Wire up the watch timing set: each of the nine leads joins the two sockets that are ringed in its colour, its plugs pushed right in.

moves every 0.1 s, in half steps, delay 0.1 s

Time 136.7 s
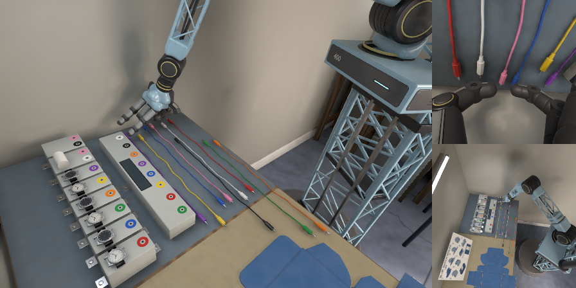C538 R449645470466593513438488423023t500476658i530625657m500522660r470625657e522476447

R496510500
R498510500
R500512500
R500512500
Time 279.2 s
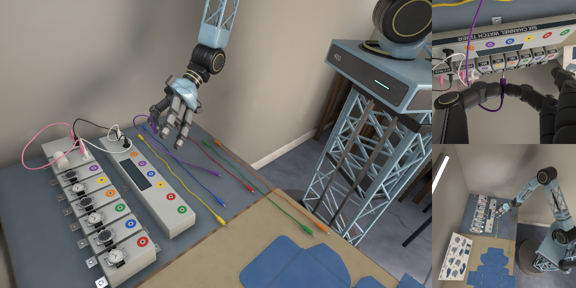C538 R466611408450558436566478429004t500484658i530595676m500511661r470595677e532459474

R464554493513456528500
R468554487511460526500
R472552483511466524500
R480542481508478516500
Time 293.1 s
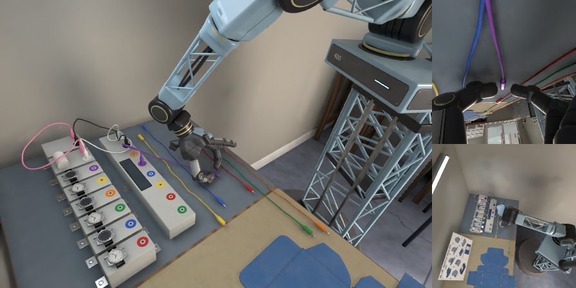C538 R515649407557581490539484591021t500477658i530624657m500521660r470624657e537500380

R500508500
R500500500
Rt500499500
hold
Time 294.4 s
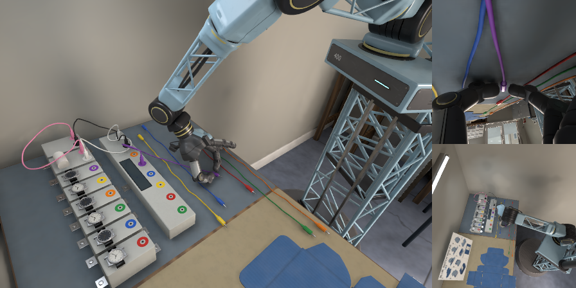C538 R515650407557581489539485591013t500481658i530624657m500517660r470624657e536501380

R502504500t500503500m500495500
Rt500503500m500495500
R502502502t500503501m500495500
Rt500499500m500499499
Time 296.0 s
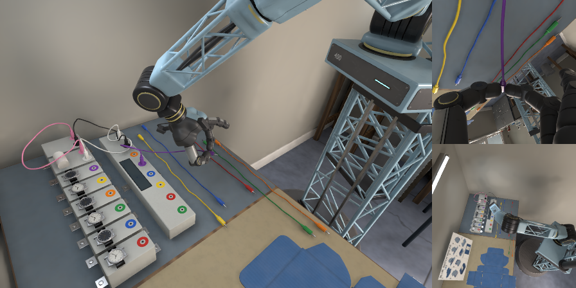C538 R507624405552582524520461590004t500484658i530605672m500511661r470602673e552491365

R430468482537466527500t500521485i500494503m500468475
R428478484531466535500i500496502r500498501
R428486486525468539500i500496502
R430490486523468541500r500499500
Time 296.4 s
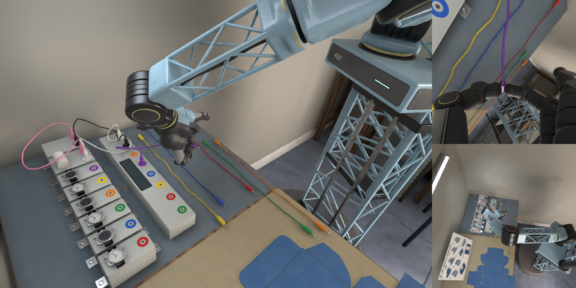C538 R492618403527580553511443581004t500484658i530597675m500511661r470597676e566497351

R432490486517468544500
R432490486509466548500
R432490490501466548500r500498500
R432490490497466548500
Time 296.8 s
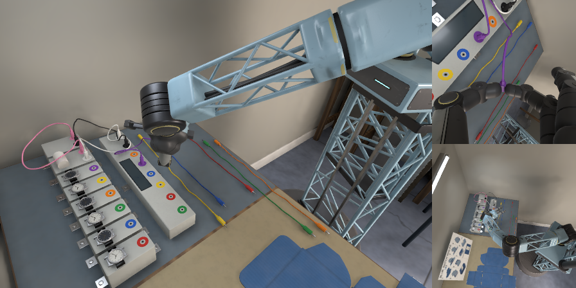C538 R477616401489578562511439578004t500484658i530595676m500511661r470596676e580502341

R430490492491466546500
R432490492485468546500
R434490494481470540500e500472506
R438492496479470535500
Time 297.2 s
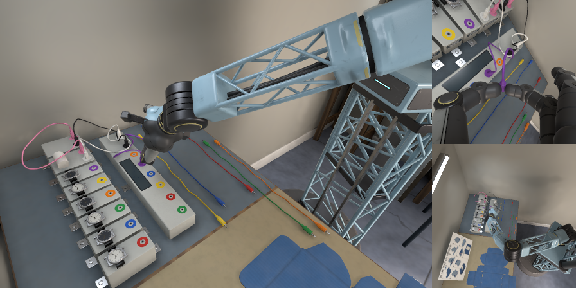C538 R462614399453573550511449585004t500484658i530595677m500511661r470594676e588501338

R442492498479472529500
R446492499477476525500
R448492499475478521500e401402595
R450492497475478519500e399414605
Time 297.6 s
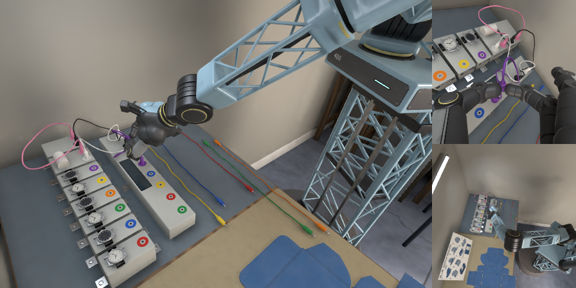C538 R450612398433568530504463593004t500484658i530595677m500511661r470594676e578487346

R450494497476478515500e401432609
R450496497476478511500e407450608
R446500497474478509500e411468604
R444514495470476509500e409490604
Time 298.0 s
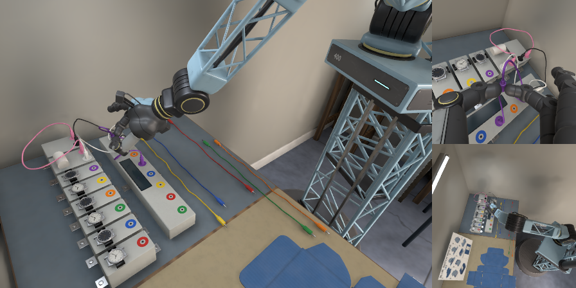C538 R440611396423564508493478597004t500484658i530595677m500511661r470594676e559474366

R442526494468474507500e409512602
R446542493468474505500e414534592
R454560487472476503500e420554580
R464566481478482503500e430562568
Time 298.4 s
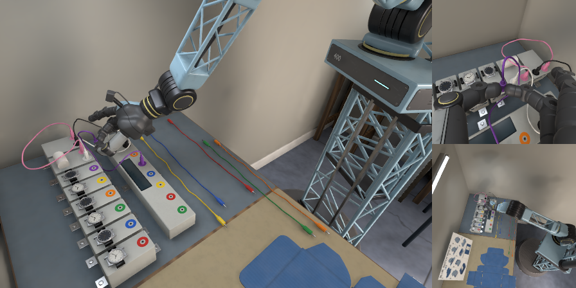C538 R428617393421559483477498597004t500484658i530595677m500511661r470594676e542476384

R470550481488490502500e453546549
R478524483
R490508490m500469476
Rm500470477
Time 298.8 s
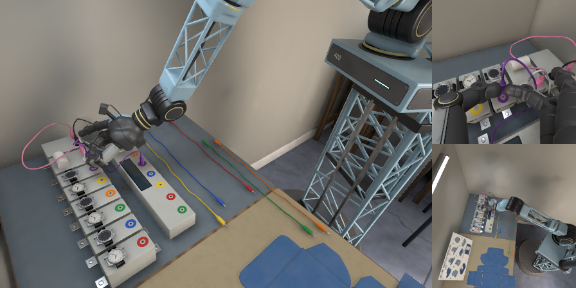C538 R423626389422557474471504596004t500484658i530595677m500511661r470594676e532486393

Rt500518488i500497501m500474482r500497502
Rt500515491i500495502m500476484r500494503
Rt500512493i500495502m500481488
Ri500498501m500482489r500498501
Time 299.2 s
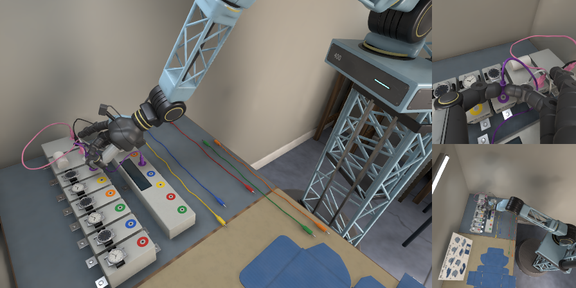C538 R423626390422557474471505596004t500484659i530592678m500511661r470591678e532486394

Rt500511493i500501499r500502499
hold
R504504502502500502500i500503498r500504498
R512510504506500504500
R514514502506500504500
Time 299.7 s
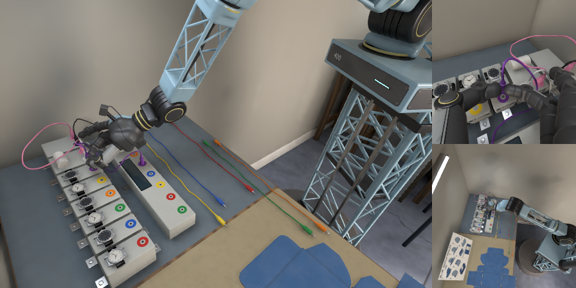C538 R423627390421556474471503596004t500484659i530592677m500511661r470592677e532487393

R508512502
R504512502
R500508502
R500506498
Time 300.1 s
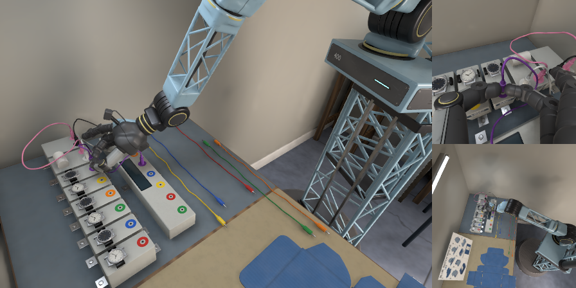C538 R425629390421556475471501596004t500484659i530593676m500511661r470593676e533489390

R500506500
R500506500
Rt500512493i500501500m500481488r500501500
hold
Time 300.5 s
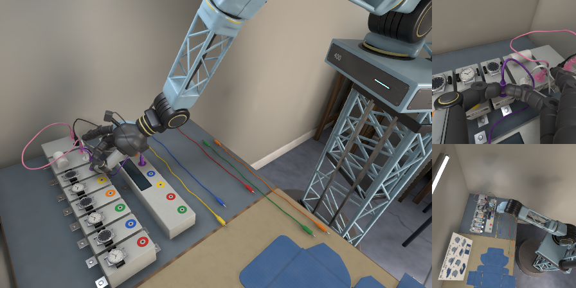C538 R424630390420555475471501596004t500484659i530593676m500511661r470594676e533490390

Rt500513492m500479487
Rt500516490m500476484
R500502500t500518488m500472480
R500506500t500520486m500469477
R500508500t500522485m500467474
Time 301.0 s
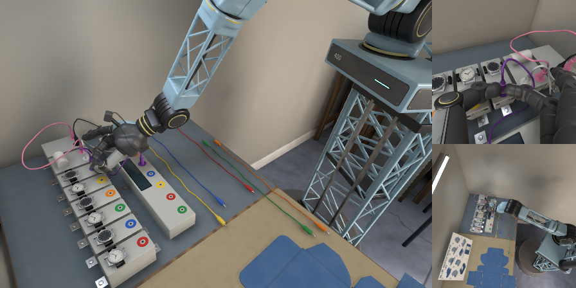C538 R424630390420555475471501596004t500484659i530594676m500511661r470594676e533490390

R500510500
Rt500522484m500466474
R500506500t500523484
hold
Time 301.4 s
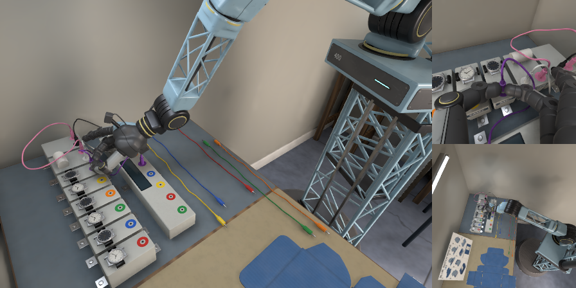C538 R424631390420555475471501596004t500484659i530594676m500511661r470594676e532491390

hold
R500504500t500521485i500503499m500469476r500503498
R500502500t500512491i500514493m500482487r500515492
R500500500498500500500t500501497i500521488m500499496r500517491
R500498498t500497499i500516490m500506499r500522486
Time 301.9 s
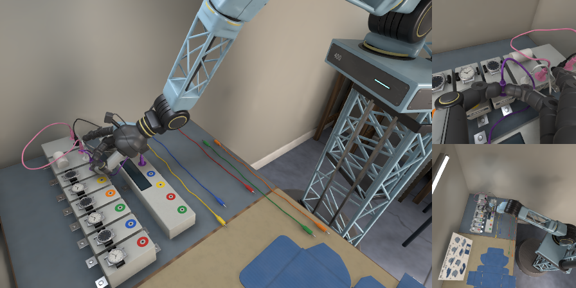C538 R424631390420555475471501596003t500484659i530598675m500511661r470598675e532491390

R500494500t500497499i500516489m500506499r500521485
R500486500t500496500i500513490m500506501r500520483
R498482500t500498500m500503500r500515486e506488496
R494480500m500501500r500510491
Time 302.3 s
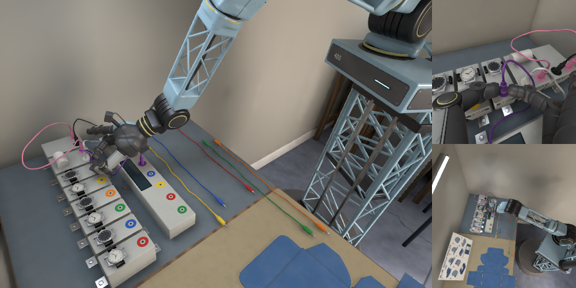C538 R425630390420555475471502596011t500482658i530621660m500516660r470623658e532490391

R492486498m500499500r500501500
R488494500r500496505
R492500500t500501500r500494506
hold
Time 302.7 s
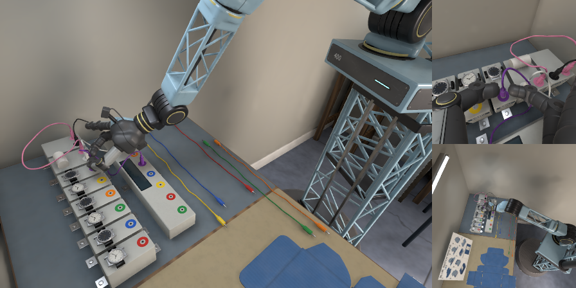C538 R423627390420555475471502596013t500481658i530625657m500517660r470630652e533488391

hold
R500500500
Rt500501500m500498500
Rt500504500m500495500
hold
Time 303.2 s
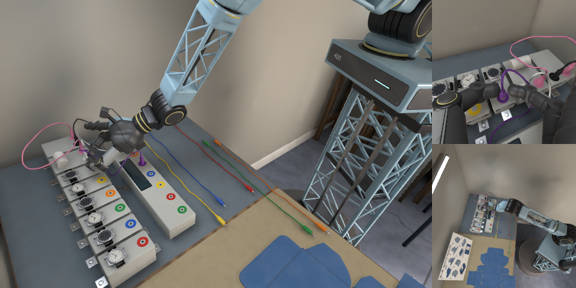C538 R422627390420555475471502596011t500482658i530625657m500516660r470625656e533489391

Rt500504500m500495500
Rt500504500m500495500
R500502500t500499500m500499500
R500508500t500507495i500498502m500487492r500496504
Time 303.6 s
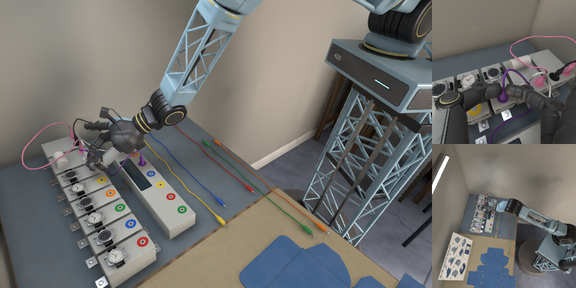C538 R422627390420555475471502596003t500485658i530625657m500511660r470625656e533489391

R500514500t500515490i500494505m500475483r500493506
R500516500t500521486i500491508m500469476r500493506
R500520500t500520487i500492507r500492506
R502524502t500519488i500492506m500470478r500492506
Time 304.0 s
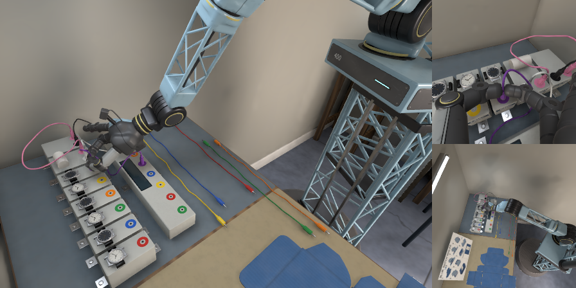C538 R422628389420555475471502596000t500486656i530620661m500509659r470620661e532490391

R502526502i500492506r500492506
R504526502i500494504r500492505
R504530502i500498501r500492505
R504536502r500492505
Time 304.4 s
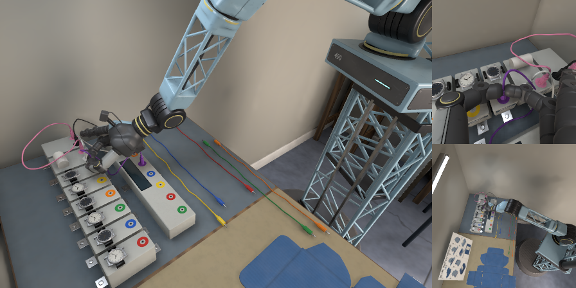C538 R422630389420554475471502596000t500487656i530609670m500510658r470611668e532492391

R504540502i500502499r500492505
R504542502r500492504
hold
R506544504
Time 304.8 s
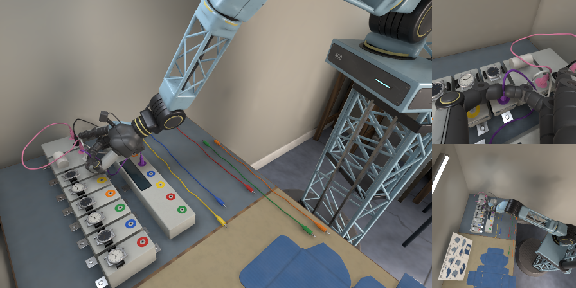C538 R421630389420554474471502596000t500487655i530605672m500510657r470601674e531492392

Rt500518490m500471480r500496502
hold
hold
hold
hold
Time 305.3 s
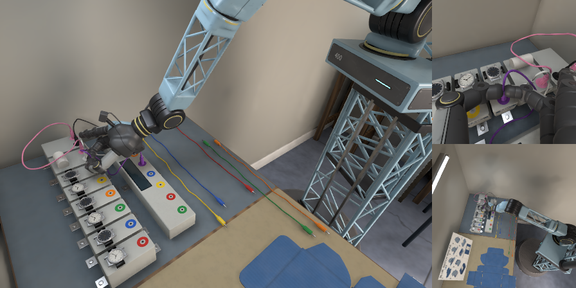C538 R421630389420555475471502596000t500487655i530607671m500510657r470595676e531492392

R504530502500500500500t500515492i500503498m500474484r500502499
R500518500t500504498i500505496m500488494r500514492
R500512500498500500500t500492502i500513490m500507501r500522487
R500502500t500487504m500514503
R506476502t500486504m500515503r500516489e508480496
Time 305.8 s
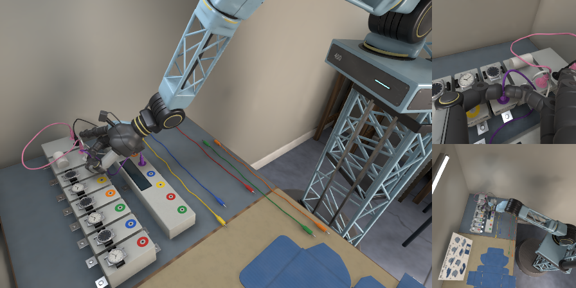C538 R421630389420555474471502596001t500486655i530609670m500510657r470606670e531491393

R514440504i500508494m500512503r500511491
R530408509500500502500t500496500m500504501
R538396515t500500499i500505496e538398509
R544390515502502498500t500501500i500506495m500498500r500504497e552390503
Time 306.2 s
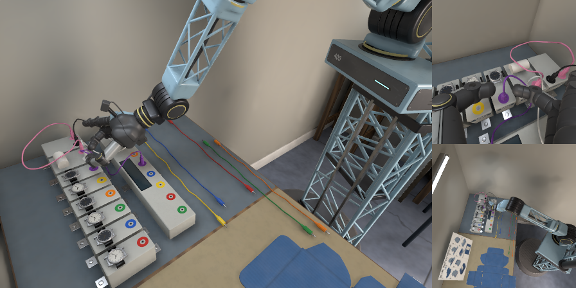C538 R425620390420554474471503596028t500473658i530619662m500525660r470622659e535481393

R550392509506508492500
R562400500512516482500m500499500r500503497
R574414492519524474500r500501499
R585440478519528470500
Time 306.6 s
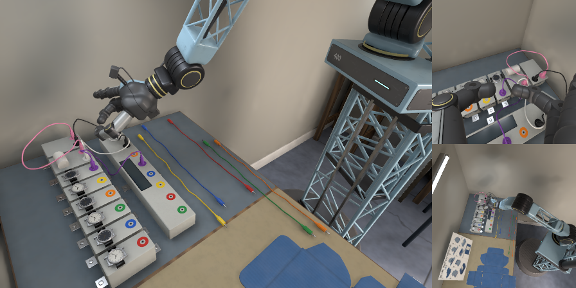C538 R435598392422560481476500597026t500474658i530623659m500523660r470625657e548458392

R589466470517528466500
R589486466517528462500
R591498462515528458500
R597508457513528454500
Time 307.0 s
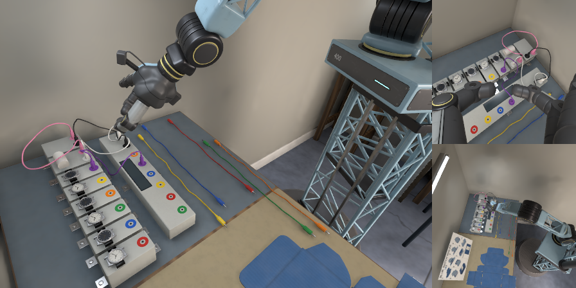C538 R453590388436577502494492599026t500474658i530623658m500523660r470625657e568445381

R597512456511528450500
R595514458507528448500
R593514458503528446500
R593516458497528446500
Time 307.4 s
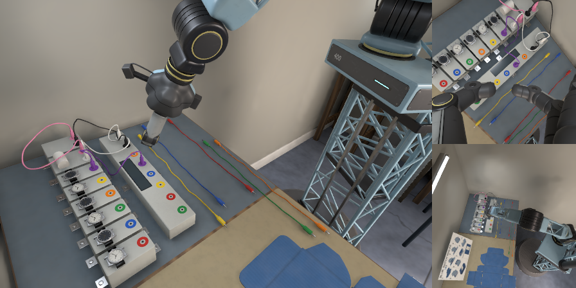C538 R474592379466592518510485598026t500474658i530623658m500523660r470625657e577445374

R593516458493530448500
R595518462491530448500
R597522461487530448500
R597532463483530450500e441518536
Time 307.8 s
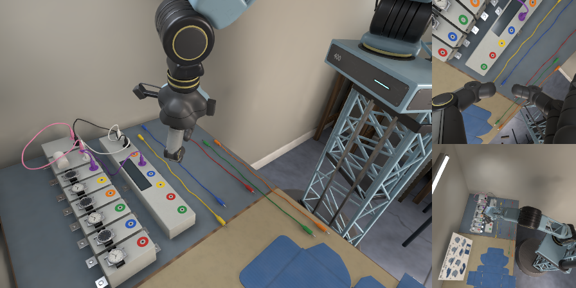C538 R494595371504598518524482595026t500474658i530623658m500523660r470625657e572446376

R593550464479532455500
R583572470477534459500
R563598478479536465500
R538614485483532472500
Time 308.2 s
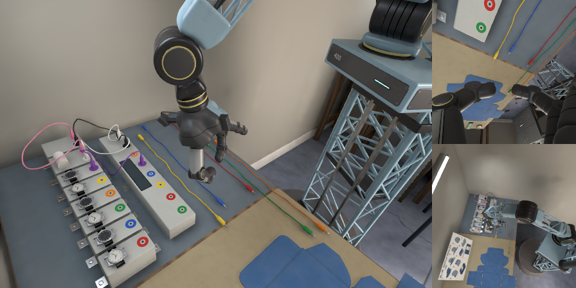C538 R514605363536593501540484590026t500474658i530623658m500523660r470625657e561452382

R518622494488520482500
R508620498494510492500
R502612498
R502594498
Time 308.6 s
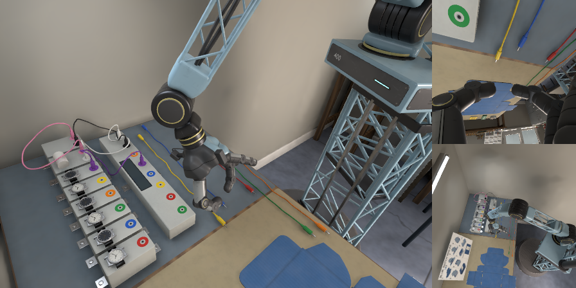C538 R519629361547587488551484584026t500474658i530623658m500523660r470625657e546470384

R498568500
R500540502
R500516500
hold
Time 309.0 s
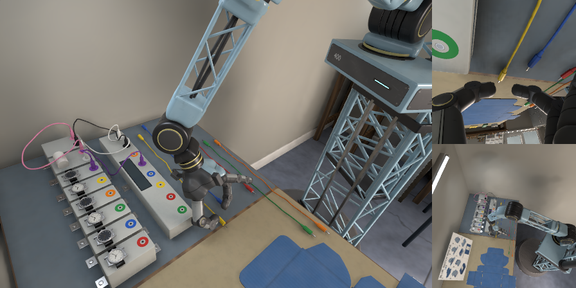C538 R519644361548587487552484584026t500474658i530623658m500523660r470625657e540482383

R500500500
hold
R502502500
R502506500
R504510500
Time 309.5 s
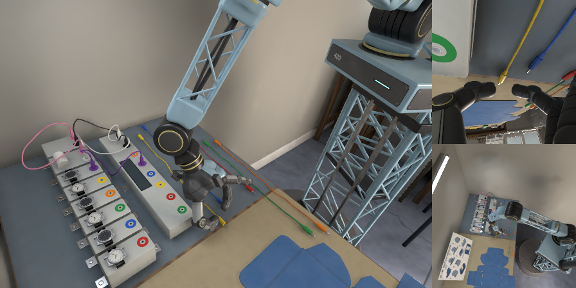C538 R519645361547587487552485584026t500474658i530623658m500523660r470625657e540482383

R504510498
R504510498
R502510500
R500512500
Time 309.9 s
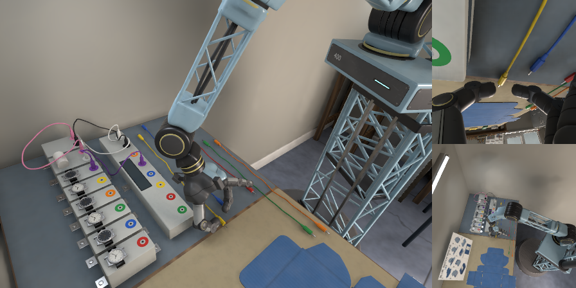C538 R520647360547587487552485584026t500474658i530623658m500523660r470625657e540484382

R498512500
R500512500
R500510500
R500510500
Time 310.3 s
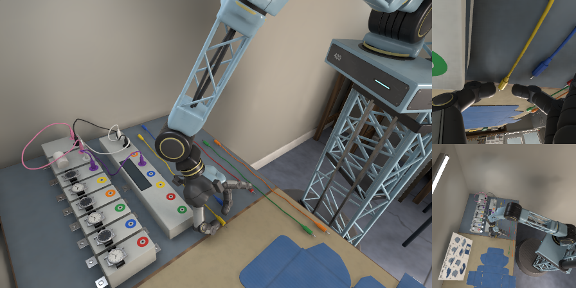C538 R520649360547587487552485584026t500474658i530623658m500523660r470625657e539486382

R500508500
R500500500
R500498502
hold
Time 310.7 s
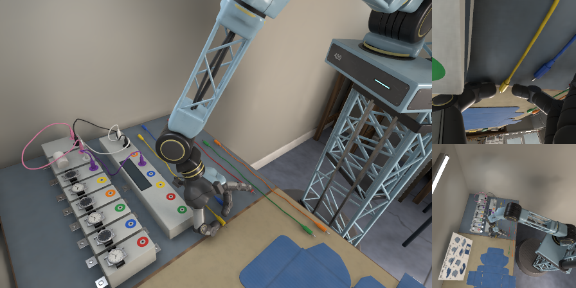C538 R520650360547587487552485584025t500475657i530623658m500523660r470625657e539487382

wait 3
Rt500501500m500498500
R500502502t500505500m500495500
Rm500495500
R500502500m500495500
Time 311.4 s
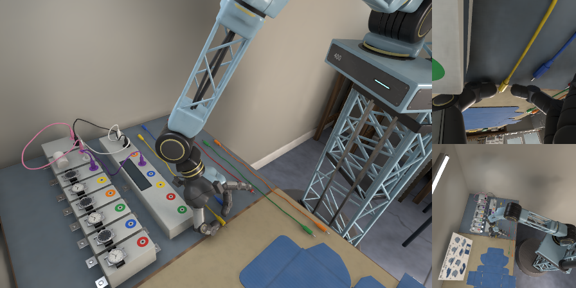C538 R520650360547587487552485584021t500476658i530623658m500521660r470625657e539487382

R500502500t500503500m500495500
R500502500t500503500m500495500
Rt500503500m500495500
R502504500t500503500m500495500
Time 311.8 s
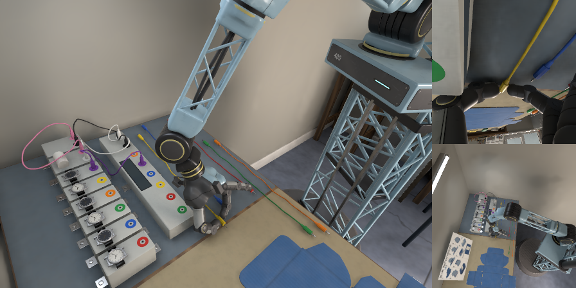C538 R520650360547587487552485584011t500480658i530623658m500515660r470625657e539487382

Rt500504500m500495500
Rt500499501m500499500
Rt500500499i500500499m500497498r500498502
Rt500501499i500498502m500496497r500493506
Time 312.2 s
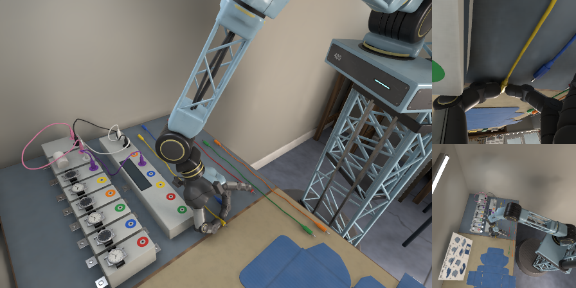C538 R520650360547587487552485584006t500482658i530623658m500512660r470625657e539487382

R500502500t500503499i500496503m500495498
Ri500497503m500495498r500493506
Rt500503499i500496503m500495498r500492506
Rt500504498i500497502m500494497r500492506
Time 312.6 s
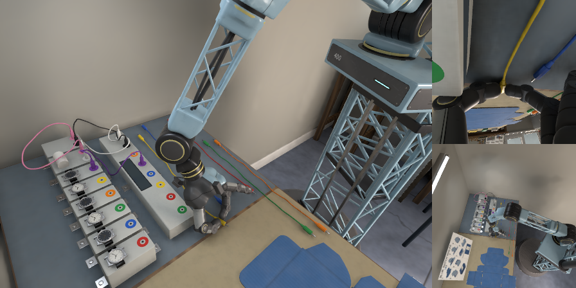C538 R520650360547587487552485584005t500483657i530617664m500511659r470618663e539487382

Ri500496503m500493497r500493505
Rt500505498i500493505m500492496r500493505
Ri500492505r500493504
Rt500506497i500495503m500490495r500496502
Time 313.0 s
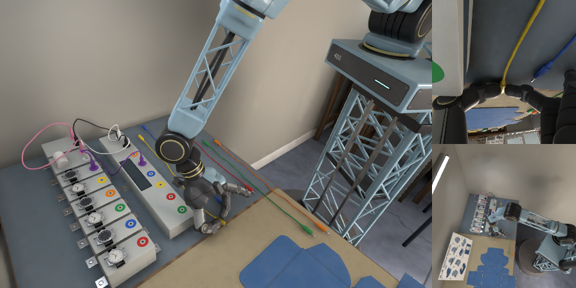C538 R520650360547587487552485584005t500483657i530611668m500511660r470609670e539487382

R500496500i500499501r500500499
R500486500t500507496i500499501m500489494
R500468500t500508496i500501499m500488494r500503498
R502450502500496502500t500509496i500504497m500487493
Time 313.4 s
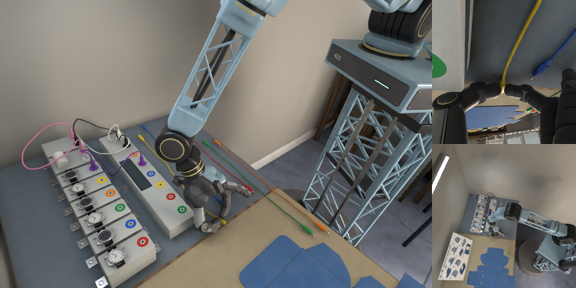C538 R520649360547587487552485584005t500483657i530610669m500511660r470607670e539486382

R510422508504492506500i500502499r500498501
R522400515506486510500t500510495i500496502m500485492r500494503
R539394527508482512500t500511494i500495503m500484491r500492504
R555402539510482512500i500497502
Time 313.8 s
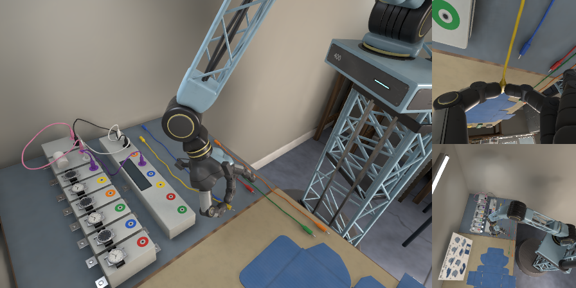C538 R523632362543590492547486587004t500483658i530609669m500510660r470604671e546471382

R567414548512482514500t500512493i500496502m500483489r500498502
R575424554512482514500i500497501m500482489r500501500
R580430558512482516500i500499500m500481488r500502499
R580434560512484518500t500513492i500499500r500503498
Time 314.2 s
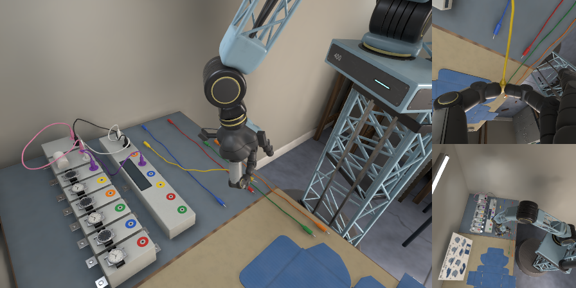C538 R537614373533594503538484591004t500483658i530604672m500510661r470602673e564449382

R582434560513484520500i500501500m500480487r500503498
R582436560513484520500
R577440556511484520500t500514491m500479486
R571446552509486520500e603436525
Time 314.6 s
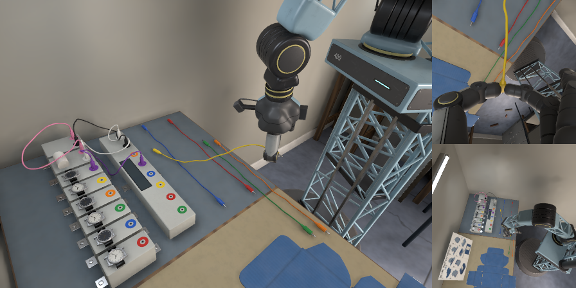C538 R553601385518598513530482594004t500483658i530606671m500510661r470605671e586430384

R563452548510488518500t500515490m500478485e593446526
R553458541508490514500e585458522
R543462535508490514500t500516490m500476484r500499501e582466518
R537466535508490514500e580470518
